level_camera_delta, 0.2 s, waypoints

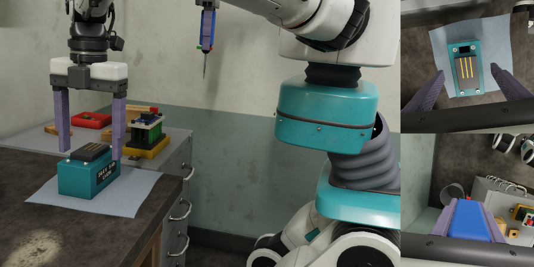R 27 71 1195, 0 100 0, -16 0 -99, 42. L -193 244 648, 0 100 0, 98 0 -22, 98. Base. Camera 329, 2 29 96, 100 -7 0

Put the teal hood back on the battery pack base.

R500499500500500500490 L500528500500502500500 B500500500
